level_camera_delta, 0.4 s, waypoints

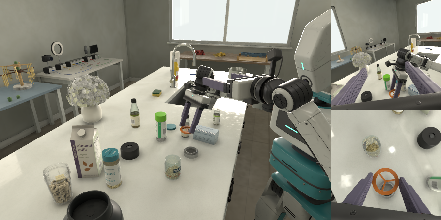R 94 506 924, -29 94 -17, -52 0 85, 67. L 174 208 697, -38 12 92, 92 0 38, 98. Base. Camera 686, -1 41 91, 100 1 0

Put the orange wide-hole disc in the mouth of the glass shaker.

R490522434500484500494 L500500500 B500500500
